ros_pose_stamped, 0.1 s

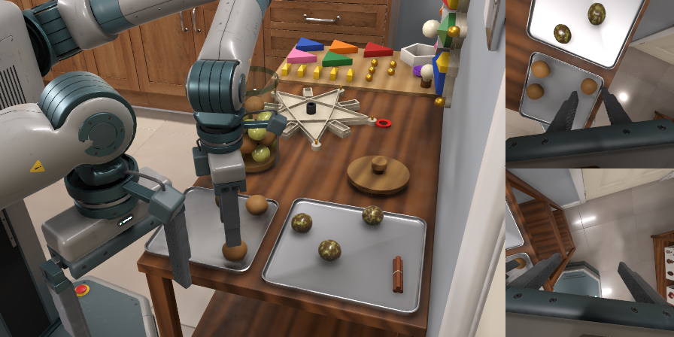R 605 -222 166, 0 0 -100, -27 -96 0, 128. L 582 40 78, 0 1 -100, 60 -80 -1, 52. Base. Camera 925 -511 636, -39 73 -56, 90 44 -5
right_pose: {position: {x: 0.6053, y: -0.2219, z: 0.1658}, orientation: {x: 0.990, y: -0.138, z: 0.000, w: 0.001}}
right_gripper: {position: 0.1280}
left_pose: {position: {x: 0.5824, y: 0.0399, z: 0.0781}, orientation: {x: -0.948, y: -0.318, z: 0.000, w: 0.005}}
left_gripper: {position: 0.0517}
base: {forward: 0.0000, left: 0.0000, turn_left: 0.000}

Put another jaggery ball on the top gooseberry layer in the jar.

right_pose: {position: {x: 0.6052, y: -0.2217, z: 0.1658}, orientation: {x: 0.990, y: -0.138, z: 0.000, w: 0.001}}
left_pose: {position: {x: 0.5824, y: 0.0388, z: 0.0751}, orientation: {x: -0.949, y: -0.314, z: -0.001, w: 0.002}}
base: {forward: 0.0000, left: 0.0001, turn_left: 0.000}
